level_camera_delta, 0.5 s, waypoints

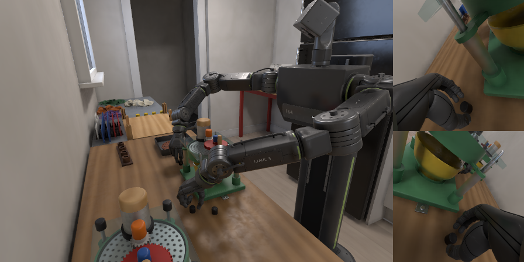R -92 452 890, -1 100 0, -19 0 -98, 29, tips 13 19 104, 20 60 105, 5 60 105, -8 34 56, -18 33 50. L -33 452 571, 0 100 0, 92 0 -40, 29, tips 12 -19 104, 20 -60 106, 5 -60 105, -8 -34 55, -18 -33 50. Base. Camera 480, -2 34 94, 100 5 0

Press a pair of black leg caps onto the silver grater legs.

R500514500500500500471t500509500i500489499m500491500l500499500 L500514501500500500485t500494500i500509500m500508500r499500500l499500500
